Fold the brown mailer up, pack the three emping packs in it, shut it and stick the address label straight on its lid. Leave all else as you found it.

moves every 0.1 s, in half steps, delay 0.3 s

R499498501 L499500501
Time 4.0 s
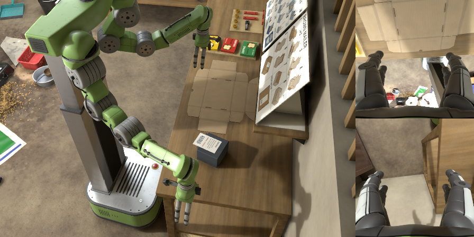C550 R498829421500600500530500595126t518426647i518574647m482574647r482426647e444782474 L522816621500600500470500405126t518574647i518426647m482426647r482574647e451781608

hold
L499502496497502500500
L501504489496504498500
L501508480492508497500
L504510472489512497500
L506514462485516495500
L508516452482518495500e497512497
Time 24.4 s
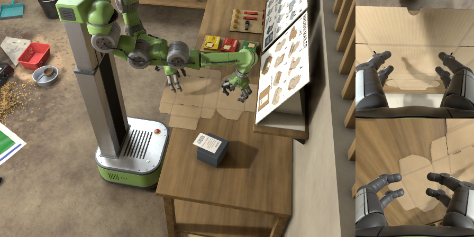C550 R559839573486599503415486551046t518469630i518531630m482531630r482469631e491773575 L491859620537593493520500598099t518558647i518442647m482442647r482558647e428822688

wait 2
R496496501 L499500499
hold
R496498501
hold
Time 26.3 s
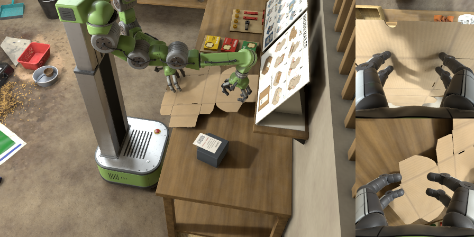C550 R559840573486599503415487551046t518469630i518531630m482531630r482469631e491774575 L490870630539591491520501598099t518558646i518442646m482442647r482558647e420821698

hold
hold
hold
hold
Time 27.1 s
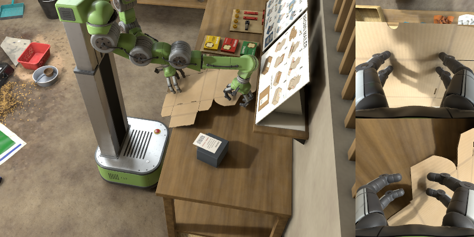C550 R562846570488599503415488551046t518469630i518531630m482531630r482469631e494772574 L489872630540591491520500598100t518558646i518442646m482442647r482558646e420822698

R478508514500498500500
R481512512
R490522506 L500498500500500500500
R503534500 L499494499i500500501
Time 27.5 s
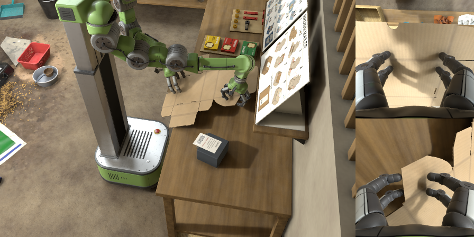C550 R559848573488599503415488551046t518469630i518531630m482531630r482469631e489778575 L489872630540591492520500598100t518558646i518442646m482442647r482558647e420822698

R507540499500500503500 L499490499
R506538498500502503500t500501500 L501486499500500497500
R503524497 L513472497497500484500r500500499
R499508499500500500500m500500501 L524460494495500470500
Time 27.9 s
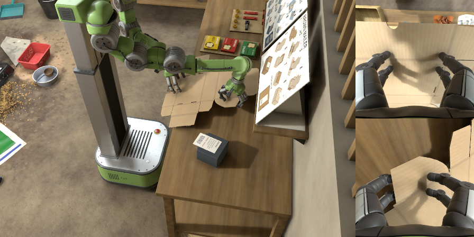C550 R557852574488599503414488550046t518468630i518531630m482531630r482469631e488781576 L489871630540591492520500598100t518558646i518442646m482442647r482558647e420822698

L535464491492498461500
L542476490491498460500i500500499
L549492489492500461500
L550502490492500464500
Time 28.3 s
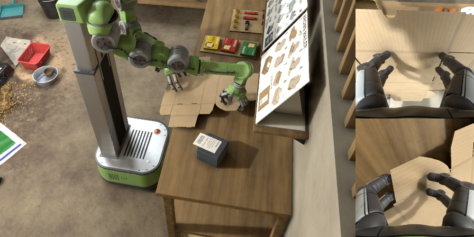C550 R558858574486599503415486551046t518469631i518531630m482531630r482469631e491779576 L492866630548587490521500598100t518558646i518442647m482442647r482558647e420821700

Rt501501500 L536512492493500471500
L516522497494500478500
L501528499497502484500
R494494500 L497532500499500490500
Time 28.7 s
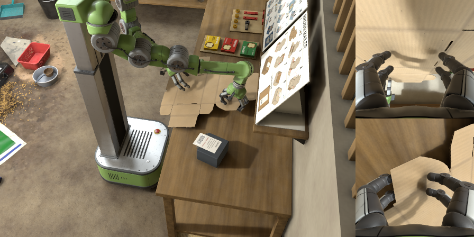C550 R558858574486599503415487550046t518469631i518531630m482531631r482469631e491779576 L502863628568572486520500598099t518558646i518442647m482442647r482558646e420822702

R489478499499496496500e469534504 L499530501500500494500
R480460499499492490500e449562505 Li500499501
R470452500499490487500t500500499e439558506 Le500498497
R460444500498488486500e433542506 Lt502497501e499506496
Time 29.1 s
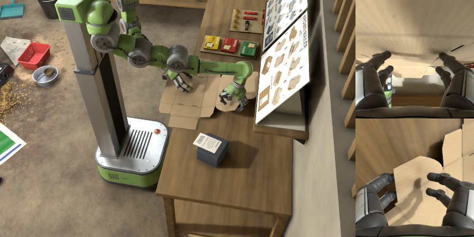C550 R558858574486599503415487550045t519470631i518531630m482531631r482469631e491780576 L505865626578561484520501598100t518559646i518442646m482442647r482558646e420822704

R446434502495484483500e419532508 Li500497501e500508497
R432430504494482481500t499500499
R423434507494482481500 Lt503496501
R420444509494484481500 Li500496501
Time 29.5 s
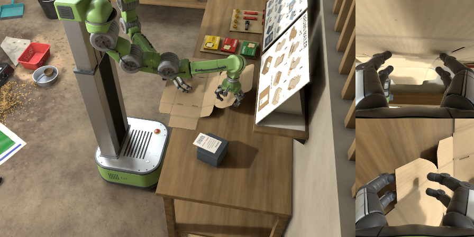C550 R552848574496600502411495545046t519469631i518531630m482531631r482469631e478791576 L505865626579559483520502598100t517560646i518444646m482442647r482558646e421821705

R416454513493486480500r500501499 Lt503495501
R411466515493490480500t499501500 Lt503495502
R407474516494494481500 Lt503494502i500495501
R405486517497496484500t500501500
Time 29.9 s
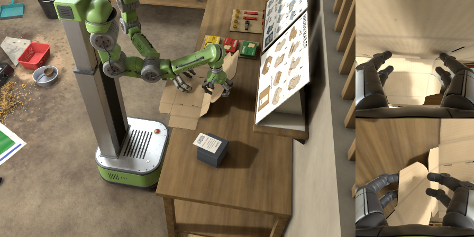C550 R537834575512599498406512533047t518468630i518531630m482531631r482468631e458798578 L505865626579559483521501598100t517560646i518444646m482442647r482558646e420822705

R404496518497498487500r500502499 Lt504494501i500495500
R405508520498500489500
R407518519498500491500 Li500494499
R410528519498500494500t500501500
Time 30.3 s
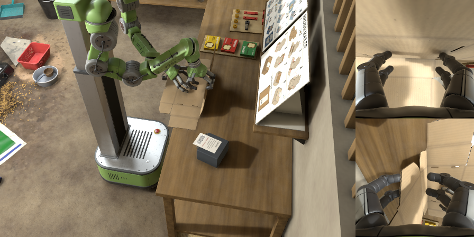C550 R518828579528596495408528528046t518469630i518531630m482531631r482468631e434805580 L505865626579559483521501598100t518559647i518444647m482442647r482558646e420822705

R412536519498500494500 Lt503494500
R420544518499500496500
R427548514499500496500t501501500 Lt503493500i500494499
R438548512499500496500r500502500e420518467 Lt503493501e500504497
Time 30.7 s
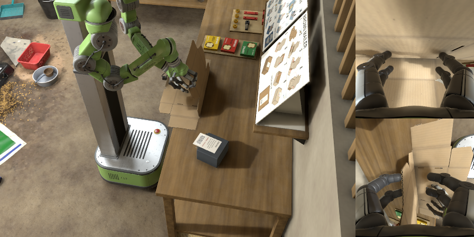C550 R501830582535593493411536527046t518469630i518531630m482531631r482469630e410810579 L505865626579558483521501598100t518559647i518443647m482442647r482558646e421822705

R446548511500500494500e431518465 Le499504499
R463538506 Lt503493501i500494500
R483520502t500500501r500501500
R497508500 Li500493500
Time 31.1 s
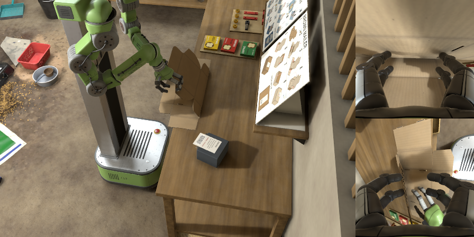C550 R482839586540591491413541526045t519469631i518531630m482531631r482469630e390814573 L505865626579558483521501598100t518559646i518443646m482442647r482558646e420822705

Rr500500501 Lt503492501
hold
Rt499500500
Rr500499500
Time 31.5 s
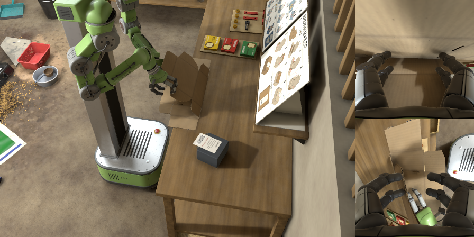C550 R477844587542590492414543527046t519469631i518531630m482531631r482470630e383815568 L505865626579558483521501598100t518559646i518443647m482442647r482558646e420822705

hold
Li500493499
R507504496 Lt503492501
R509504495
R507504496t500499500
Li500493499
hold
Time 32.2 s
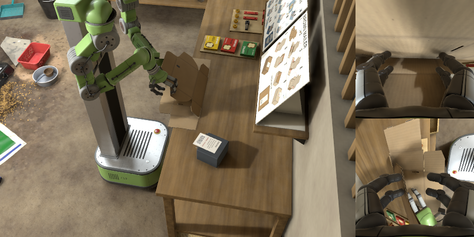C550 R477844587542591492413542527046t518469632i518531630m482531631r482469631e384815569 L505865626579558483521500598100t518558646i518442647m482442647r482558646e420822705

Lt503492501
Rt501501500
R507502496 L504526502 B498500500
R512502495 L510526499i500493499 B495500501
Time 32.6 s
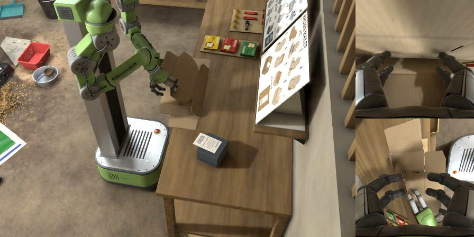C550 R478845587542591492413542527047t518468632i518531630m482531631r482469631e384815569 L505865626579558483521500598100t518558646i518442646m482442647r482558646e420822705

R516502494 L516526497 B493500501
R520500493 L519526497501500504500 B490500501
R525500492 L523526496i500493500 B488500501
R527500492t500501501 L526528493 B486500501
R529500490500502500500t499501501 L527528492 B485500501
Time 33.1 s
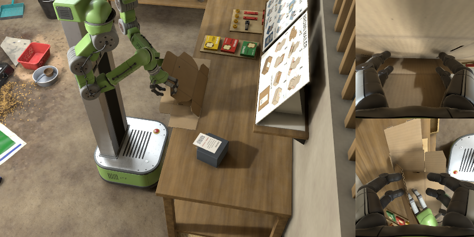C550 R478845587542591492413542526047t519468632i518531630m482531631r482469631e384816571 L505865627579559483521500598100t519558647i518442646m482442647r482558646e419822704

R530502489 L530528492 B484501501
R530502489t499501500 L529528493 B485501502
R529502490 L526528493 B485500502
R530502492 L526528493 B486500502
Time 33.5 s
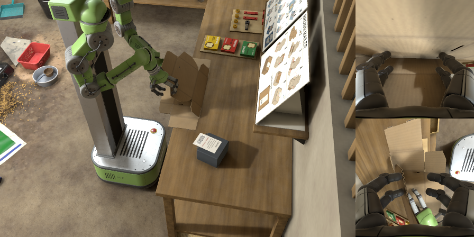C550 R478844587541591492413542526046t519468632i518531630m482531631r482469631e383817575 L505865626579559483521500598100t519558647i518442647m482442647r482558646e413824700

R526502490 L522528494i500494499 B488500501
R522502491 L517528495 B490500501
R517502493t501501499 L514528498 B492500501
R512502495 L507528499 B494500500
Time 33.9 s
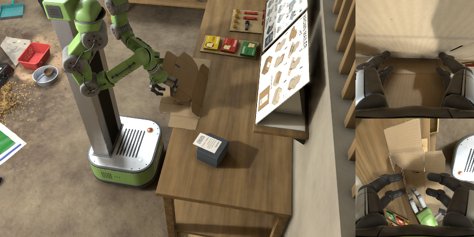C550 R477845587541591492413542526046t518469633i518531630m482531631r482469631e383818579 L505865627579558483521500598100t519557647i518441647m482442647r482558646e408825697

hold
Lt502494501i500495499
R503502497
hold
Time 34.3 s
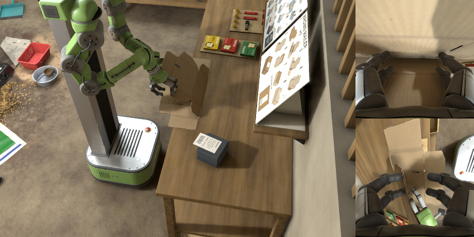C550 R477845587541591492413542526046t518469632i518531630m482531631r482469631e382819580 L505865627580558483520500598100t519557647i518441647m482442647r482558646e406826695

hold
hold
R537472491501500504500t499500500 L503508500501500501500t503494500
R576442483501502507500 L503514500
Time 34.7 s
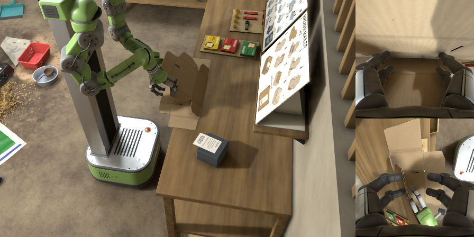C550 R477845587541591492413542526046t519469632i518531630m482531631r482469631e382819580 L505865626580558484520500598100t518557647i518442646m482442647r482558646e406826695

R599432479502502509500 L504522499501500504500t502496500
R603444478502500511500 L503528500i500501500
R608456477502500511500 L503530503500500506500t501496501i500501501
R612468475502500509500t501500499 Li500502501
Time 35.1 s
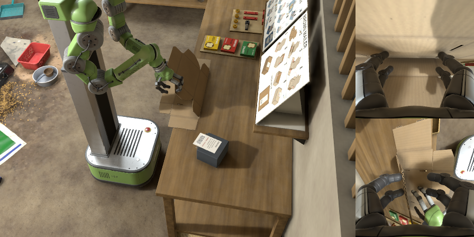C550 R484839585539592492412540527046t518469632i518531630m482531631r482469631e393818582 L505865626580558484520499598102t520556647i518438646m482442647r482558646e406826695

R616484474502500511500 Li500503501
R615498470503500516500 Li500503501
R598510456506498516500 Li500503501
R573518438510498515500 Li500504501
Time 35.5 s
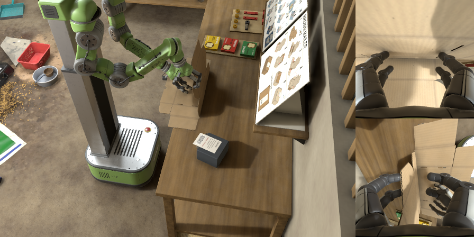C550 R508829581531595494409532528046t518469631i518531630m482531631r482469631e420810584 L505865626579559484520500598103t519557646i518439646m482442647r482558646e406826694

R542530417513496512500 Li500505502
R515542409515494511500
R496566426516492509500 Li500506502
R487586452518492508500 Lt501496502i500506502
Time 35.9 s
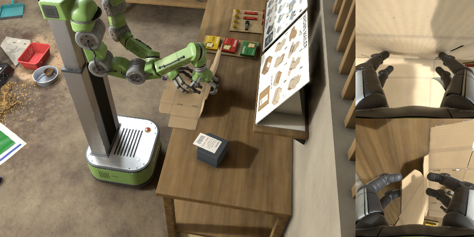C550 R525830573520598498406520528046t519469631i518531630m482531631r482469631e443800579 L505865626579559484520500598103t519558646i518439646m482442647r482558646e406826694

R480606475515492508500 Li500506502
R478612490515494508500 Li500507502
R480606507515494508500
R482590522511496506500 Lt502495501
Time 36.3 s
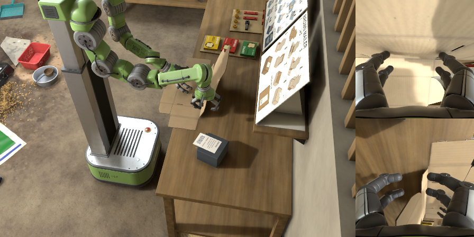C550 R524845558511599512403508524046t519469631i518531630m482531631r482469631e447801570 L505865626579559484520500598102t518558647i518440646m482442647r482558646e406826694

R482566543505498503500
R477542558 Li500508501
R460524551
R441516536 Lt503495500
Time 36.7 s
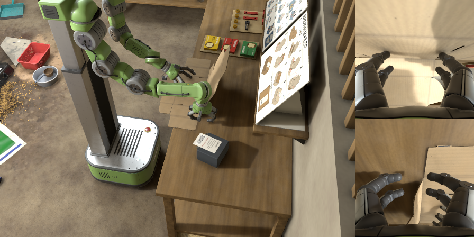C550 R519865560504598522402500520046t519469631i518531630m482531631r482469631e444807569 L505865626579559484520500598102t518558647i518440647m482442647r482558646e406826694

R436506536 Li500509502
R445492546500500500500
R465486560501500499500 Li500509502
R486484569500500497500r500502499 Li500510502
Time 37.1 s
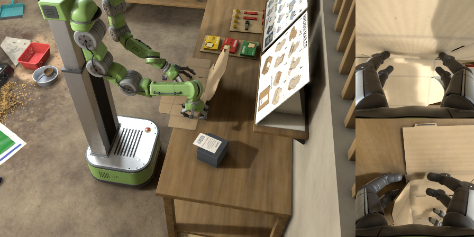C550 R509869569505598522402501521046t519469631i518531630m482531631r482468631e434814574 L505865626579559484520500598102t518559647i518440646m482442647r482558646e406826694

R508486573500500497500 Lt502494501
R525492574500500497500
R539504567500500497500r500502500
R544512555 Li500511502
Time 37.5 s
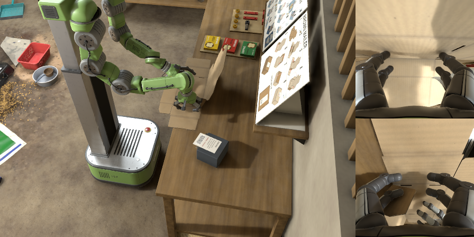C550 R503866580507597521402503521046t519469631i518531630m482531631r482468631e424817579 L505865626579559483520500598102t518559646i518440646m482442647r482558646e406826694

R533512535 Lt503493501
R518506514
R507504502r500499500 Li500512502
R504502499
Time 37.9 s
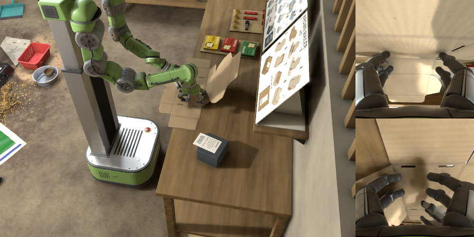C550 R508866594509597521402505521046t519469631i518531630m482531631r482470630e427817583 L505865626579559483520500598102t518559646i518440646m482442647r482558646e406826694

Rr500498500
Lt502493501i500513502
R499502501
R467496508r500498501 Li500514502
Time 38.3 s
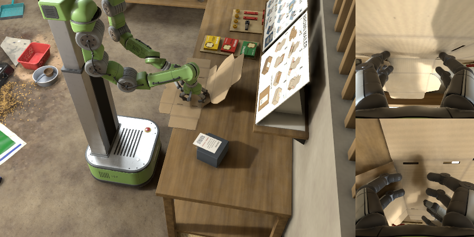C550 R510867596509597521402505521046t519469631i518531630m482531631r482471630e429817583 L505865626579559483521500598102t519559646i518440646m482442647r482558646e406826694

R435490515
R415490519 Lt502492501
R417490521500500500500 L504526507t502495501i500512503m500497500r500503500
R432496517493502495500r500501500 L506510510502500509500t503502501i500505504m500492500r500508500
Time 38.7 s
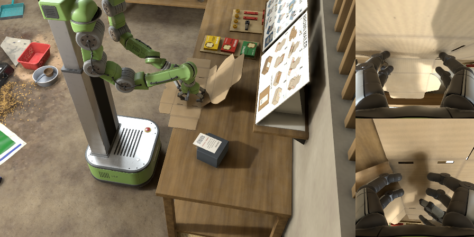C550 R508866596510597521402505521046t519469631i518531630m482531631r482469630e426817583 L505865626579559483521500598102t518559646i518440646m482442647r482558646e406826694

R452502513489502491500 L513494515505498517500t503506502i500498504m500487500r500513500
R461506513487502488500 L528492529509498535500t503512501i500493503m500487500r500513500
R461506513487502485500 L542494538512498553500t501510501i500489500
R458504513487502485500 L546494542513500563500t498508499i500490497
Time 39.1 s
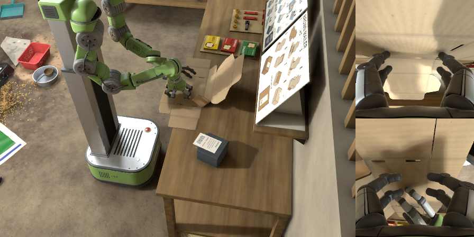C550 R490864600513597518403509522046t519469631i518531630m482531631r482468631e409820584 L506865627577562484521500598100t519557647i518441648m482437647r482563646e406826694

R457504512487502485500 L546494542514500567500t497506498i500493497
R458506510487502485500 L547496544513500569500
R460506512485500484500 L547498541513500566500t499502499
R461506513485500484500 L536506532510500550500
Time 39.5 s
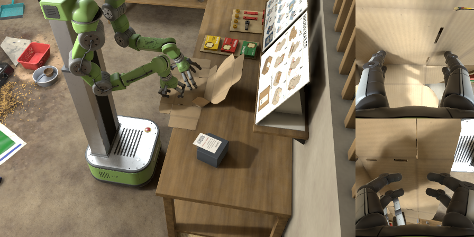C550 R484865602523597509405520522046t519469631i518531630m482531631r482469631e396822583 L512865634554584490520499598123t521570648i518431649m482426646r482574646e415826682

R461504513487502485500 L523516520508500533500
R460504512487502485500 L509528510505500517500
R461504510490502485500 L500530503
R474504507494502490500 L496524501
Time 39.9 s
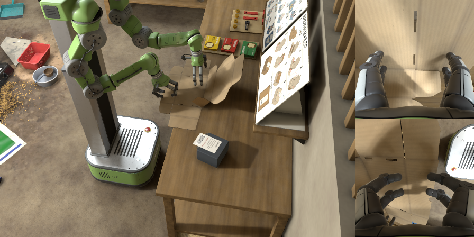C550 R476866604534594499408533520046t519469631i518531630m482531631r482469631e384821578 L520866642514599497521500598126t519574646i518427647m482426647r482574646e441820671

R490502504
R500502500 Li500501500
Lt500499501
hold
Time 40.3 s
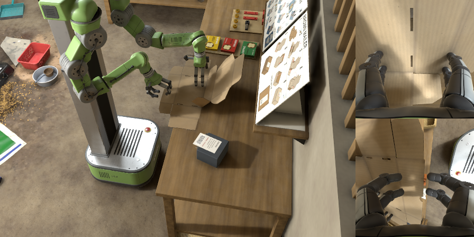C550 R468866606543590491412544519046t519469631i518531630m482531631r482469631e378820570 L522869643507600498521501598126t518575646i518425646m482426647r482574646e446818670

R501500501
Lt500498501
hold
R501500501
R500498503 Li500502501
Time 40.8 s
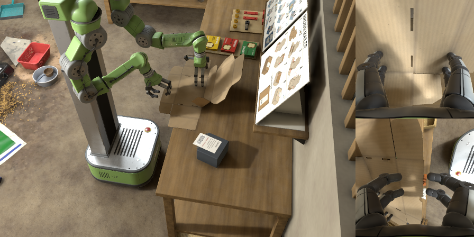C550 R468866606543590491412544519046t519469631i518531630m482531631r482469631e378820570 L522869643506600498521500598126t519575646i518425646m482426647r482574646e447818670

hold
R501500501
Lt500497501
Li500502502
R506516500498500494500
R513546499495500483500 Li500503502
R526552496494502481500
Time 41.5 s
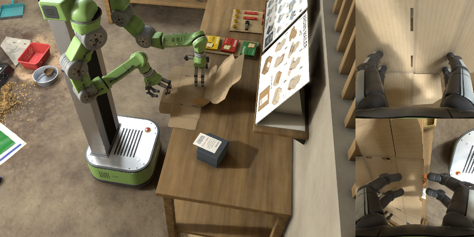C550 R468866606543590491412544519046t519469631i518531630m482531631r482469631e378820570 L522869643506600498521500598126t519575646i518425646m482426647r482574646e447818670

R540530491498500489500
R545494490501500499500 Lt500497502
R533464492502500509500 Li500503501
R527448495503500516500
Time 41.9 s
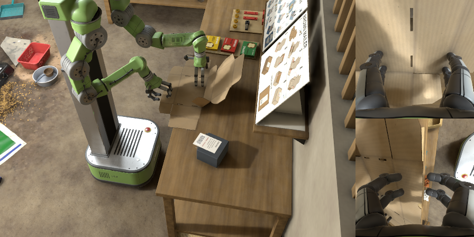C550 R470872606549586489415550518046t519469631i518531630m482531631r482469631e377821568 L522869643506600498521501598126t519574646i518425647m482426647r482574646e447818670

R533442495504500520500m500500499 Li500503501
R547444493506500524500i500497499m500498498 L494524502t499496501
R560454489505500527500m500496498
R570468489505500527500i500494499m500494498 Li500504501
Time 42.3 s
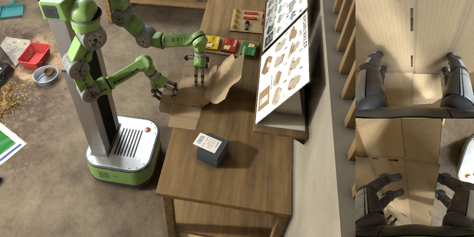C550 R478868604547588490414548518048t519469631i518533631m482533632r482469631e382822574 L522869643506600498520500598126t519575647i518425647m482426647r482574646e447818670

R574484487504500526500i500494499
R573500486504502523500i500494499m500494499
R569516487505502517500m500494499 Li500505502
R553518490502500511500i500495499 Lt500496502
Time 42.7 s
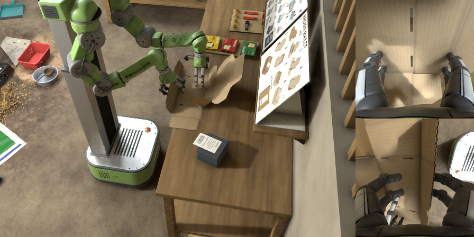C550 R487860602530595494407531520049t519469631i518534631m482534631r482469631e399821583 L522869643506600498519500598126t518574646i518425646m482426647r482574646e447818670

R530510495i500495499m500494499
R513504497 Li500506503
hold
Lt500496502
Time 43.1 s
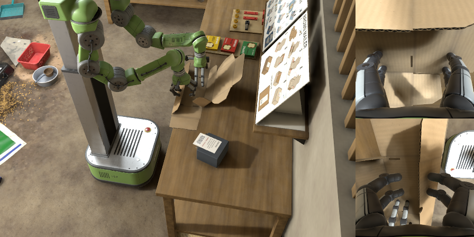C550 R500862600517598496404518520046t519469631i518531630m482532630r482469631e416818587 L522869643506600499519500598126t518574646i518425646m482426647r482574646e447818670

hold
Li500507503
R504504502m500496500
Ri500498500 L494524505 B500499500
R504502507 L495524510 B500497500
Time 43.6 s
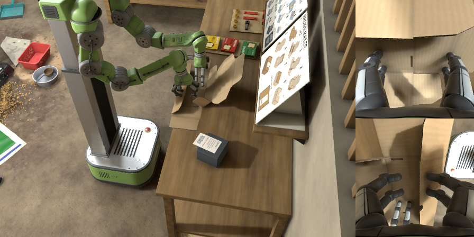C550 R501862599517599496404517520045t519469631i518530630m482531630r482469631e418818587 L522869643506600499520500598126t518574647i518425646m482426647r482574646e447818670

R504502510 L495524512i500507503 B501495500
R503502513 L495524515t499496501i500508503 B501494500
R505504514i500499500m500497500 L495524518 B501493500
R505504517 L495524521 B501492500
